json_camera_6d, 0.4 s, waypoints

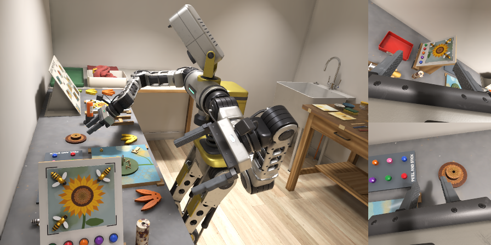R -435 27 1243, -80 60 3, -35 -52 78, 46. L 9 90 577, -90 42 5, -31 -74 59, 110. Base. Camera 660, 12 -91 -39
{"right": {"position": [-0.435, 0.027, 1.243], "rotation": [-0.486, -0.611, -0.624, -0.354, -0.516, 0.780], "gripper": 0.046}, "left": {"position": [0.009, 0.090, 0.577], "rotation": [-0.288, -0.518, -0.806, -0.313, -0.744, 0.590], "gripper": 0.110}, "base": [0.000, 0.000, 0.000]}

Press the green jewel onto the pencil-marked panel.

{"right": {"position": [-0.436, 0.118, 1.121], "rotation": [-0.507, -0.677, -0.533, -0.344, -0.408, 0.846], "gripper": 0.046}, "left": {"position": [0.009, 0.091, 0.577], "rotation": [-0.288, -0.517, -0.806, -0.312, -0.745, 0.590], "gripper": 0.110}, "base": [0.000, 0.000, 0.000]}
